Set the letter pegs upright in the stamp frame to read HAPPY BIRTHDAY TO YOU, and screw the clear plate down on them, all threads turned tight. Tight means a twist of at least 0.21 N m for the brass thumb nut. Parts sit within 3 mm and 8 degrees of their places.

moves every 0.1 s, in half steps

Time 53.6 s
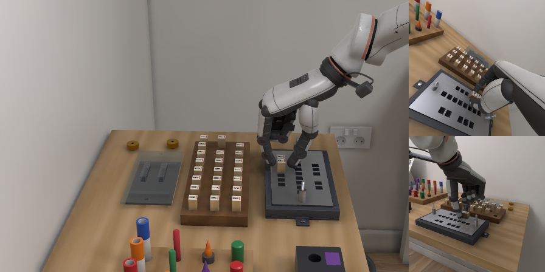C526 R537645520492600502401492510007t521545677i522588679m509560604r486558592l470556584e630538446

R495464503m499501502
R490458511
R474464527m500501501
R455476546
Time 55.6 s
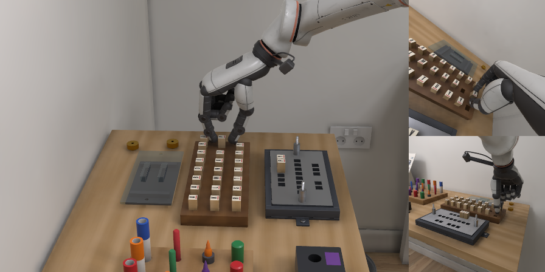C526 R508646549494600500401494510008t521545677i522588679m508562606r486558594l470555584e606549475

Rt500506500i501493500
Ri501493500
Rt500506500i500493500
Rt500503499i500494498m500500499
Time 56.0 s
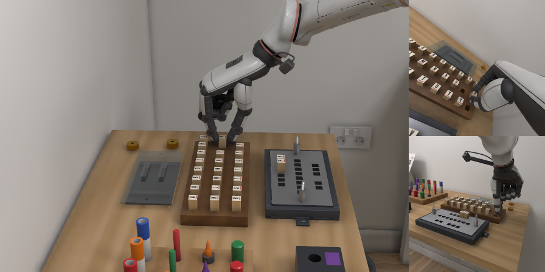C526 R508646549494600500401494510002t521549677i523583680m508562606r486558594l470555584e606549475

Rt501508497i501489496m501500496r500500497l500501498
Rt501513495i502486494m501499495r500500496l501500496
R502490499m500500495r500500496l501501496
R502474496m500500495r500500496l501501496
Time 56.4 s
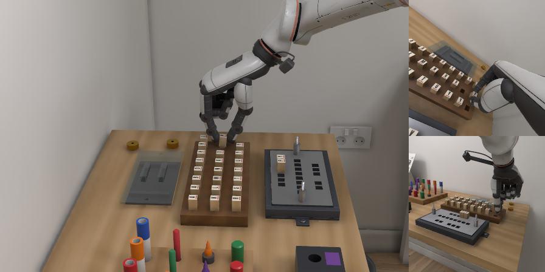C526 R508646549494600500401494510001t521550676i522582678m509562601r486557590l470556581e606549475

R502456496m500500496r500500496l501501496
R503442493m500500496r500501496
R510446482m500500496r500501496l500501497
R519462463m500500496r500501496l500501497
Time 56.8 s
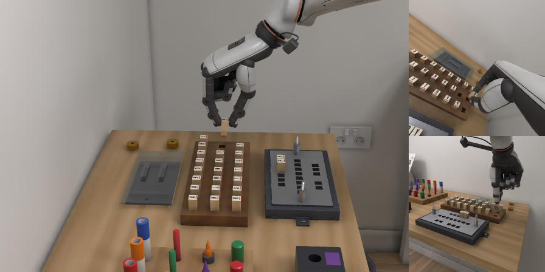C526 R509635547494600500401494510001t521550676i523582678m509562596r486558585l470557577e609546471

R532480441m500500496r499501496l500501497
R544490422m500500496r499501496l500501497
R549496414
R549498412m500501497r500502498l500501499
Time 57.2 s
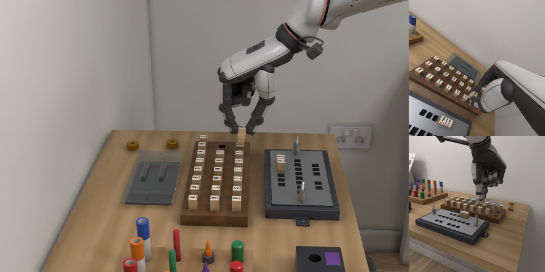C526 R518633530493600501401493510001t521550676i523582678m509563591r486559580l469559573e619540458

R554500416
R560500426
R565502445
R563504469499498498500
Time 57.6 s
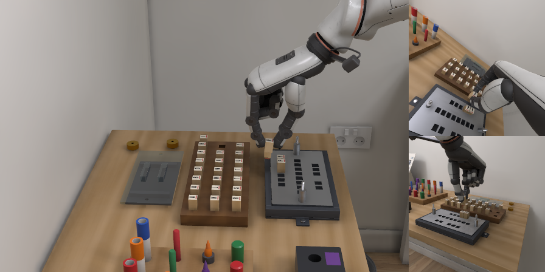C526 R532633516493600501401493510002t521550676i523582678m509564589r486560580l469559572e631538444

R546516486
R525530494
R511536498
R503528501
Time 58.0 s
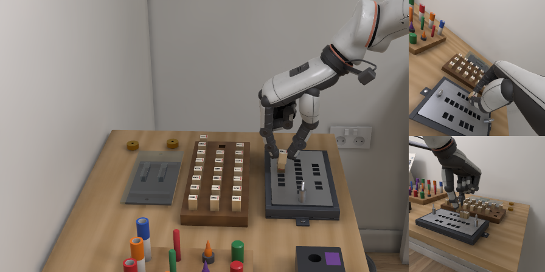C526 R536639515493600501401493509002t521550676i523582678m509564589r486560580l469559572e633538441

R500516500
hold
hold
hold
R500502500500500496500
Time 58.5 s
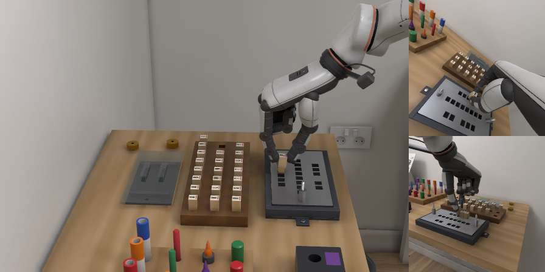C526 R536640515494600501401494509002t521550676i523582678m509564589r486560580l469559572e632538442

R498508501499500491500
R497510499
R500508500501502497500
R502508499
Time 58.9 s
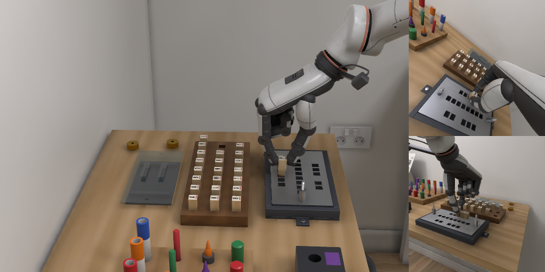C526 R536642515498600500401498510002t521550676i523582678m509564589r486560580l469559572e631538444

R500510500
R500510500
R502510499
R502510499
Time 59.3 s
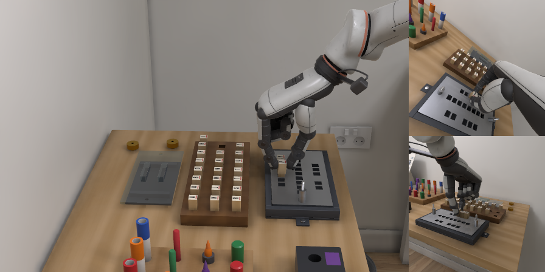C526 R536645515498600501401498510002t521550676i522582678m509564589r486560580l469559572e630538444

R502510499
hold
hold
R500500500
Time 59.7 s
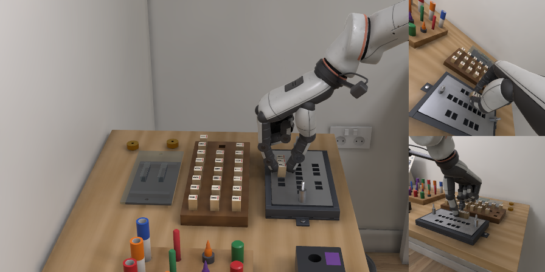C526 R536646515498600501401498510002t521550676i522582678m509564589r486560580l469559572e630538445

hold
Rt501511497i502488496
Rt501505499i501495499
Rt500499500i500501500
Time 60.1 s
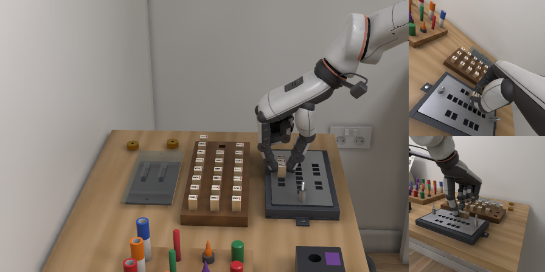C526 R536646515498600501401498510002t521550676i523582678m509564589r486560580l469559572e630538445

Rt500499500
Rt500498500i500501500
Rt500498500i500502500
Rt500497500i499503500
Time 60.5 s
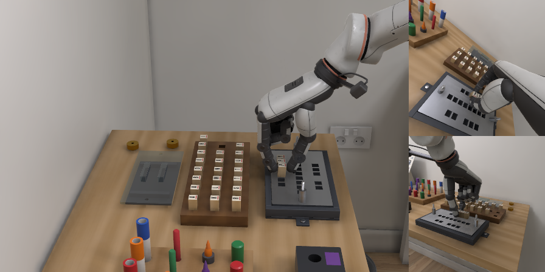C526 R536646515498600501401498510005t521547677i523584679m509564589r486560580l469559572e630538445

hold
Rt500499500m500499506r500500504l501498503
Rr500498505l501496505
Rm500497507r500496506l500499506
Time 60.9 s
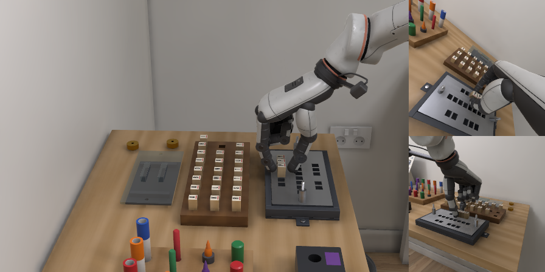C526 R536646515498600501401498510008t521545677i522587679m509563592r486560582l469558574e630538445

Rm499499508r500498508l500499504
Rt501500500m499501506
Rm500501506r500500506l501500502
Rl501500502
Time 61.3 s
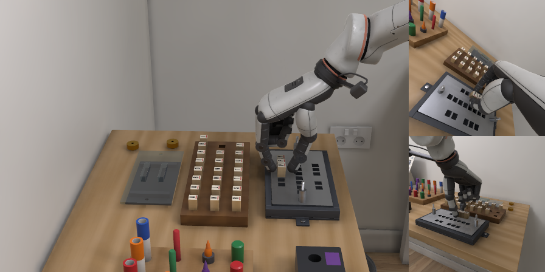C526 R536646515498600501401498510008t521545677i522587679m509562601r486557591l469556579e630538445

R501498497m500500503l500500502
R501488497m500500502r500500501l500500502
R502474499l500500503
R493460497
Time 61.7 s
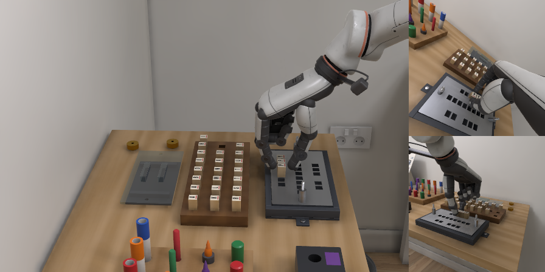C526 R536643515498600501401498510008t521545677i522587679m509561605r486557594l469556583e631538444

R483456491
R460464480l501499501
R432478469499498503500
R412490460
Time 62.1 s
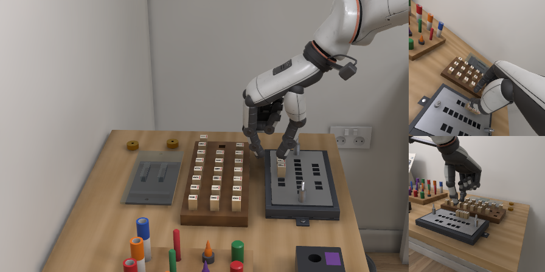C526 R530636512498600501401498510008t521545677i522587679m509561605r486557594l470556584e631538444

R405498455500500504500
R402500454
R402500454500500504500
R409504457500500507500
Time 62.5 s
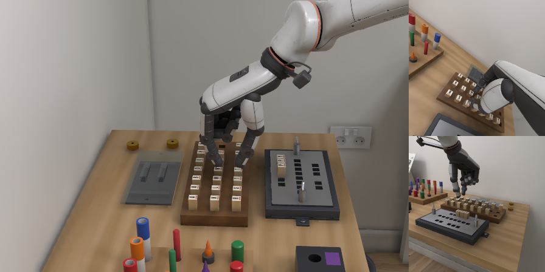C526 R507636502497600501401497510008t521545677i522587679m509561605r486557594l470555585e623538449

R419512463
R442526474
R469540484500500504500
R491542494
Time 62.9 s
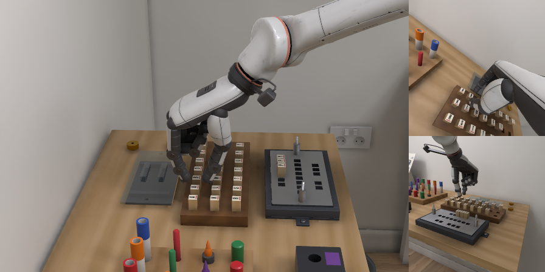C526 R494641496496600501401495510008t521545677i522587679m509561605r486557594l470555585e614540452

R499532498
R503518501
hold
R502500499
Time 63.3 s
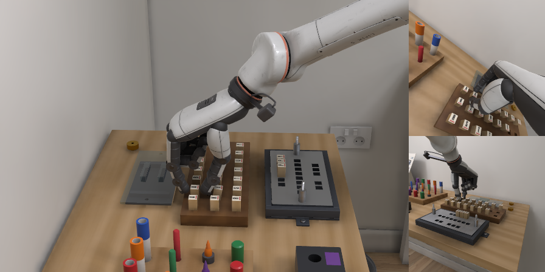C526 R494646495494600500401494510007t522547676i522587679m509561605r486557594l470555585e613540453

hold
Rt499500500i500497499
Rt500504500i501493499
Ri501494500
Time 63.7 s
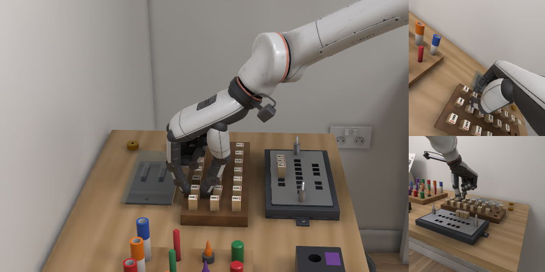C526 R493646495494600501401494510003t521548676i522583678m509561605r486557594l470555585e613540453

Rt500504500
Rt500502499i500497499
Rt500507498i501493497m500500497r500501497l500501497
Rt501511496i502489495m500499495r500500496l501500496
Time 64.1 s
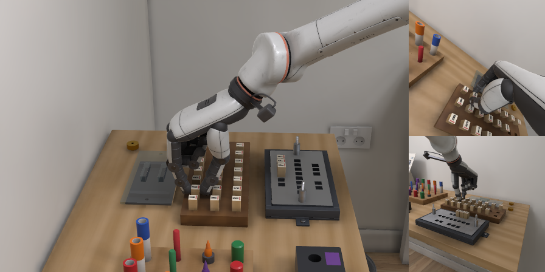C526 R493646495494600501401494510002t521549676i523582678m509562603r486557592l470556583e613540453

R502490499r500500496l501501496
R502478499t501512497i502489497m500500495r500500496l501501496
R502460499m500500495r500500496
R503446501r499500496l500501497
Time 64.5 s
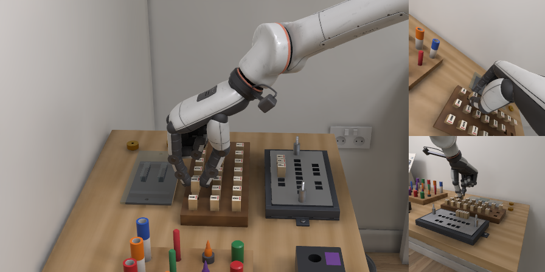C526 R494640495494600501401494510001t521549676i523582678m509561597r486557587l470557578e615540452

R515446505m500500496r499501496l500501497
R532460511m500500496r500501496l500501497
R558478519
R578490525m500501496r500501497l500501497
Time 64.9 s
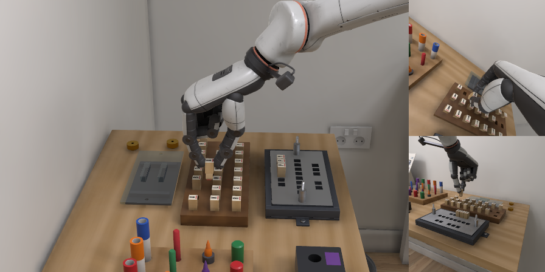C526 R503633499493600501401493510001t521550676i523582678m510561593r486558583l470558575e622539448

R589496531
R593500530
R594502532m500502498r499502498l500501499
R593500530
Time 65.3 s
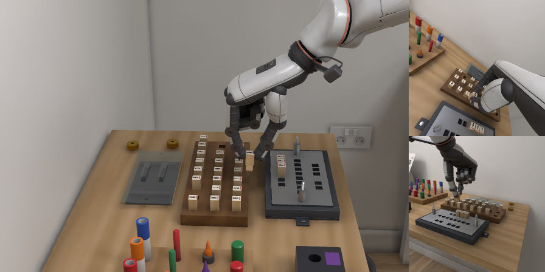C526 R522633505492600501401492510002t521550676i523582678m510564590r486559580l469560573e632538442

R585502528
R573506524
R550518517
R527530510
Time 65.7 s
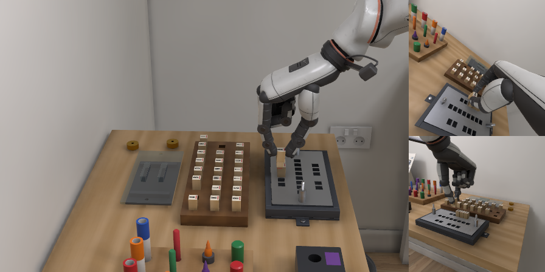C526 R535635510492600501401492510002t521550676i523582678m510564589r486560580l469560572e636538437

R509534504
R503528501
R500516500
hold
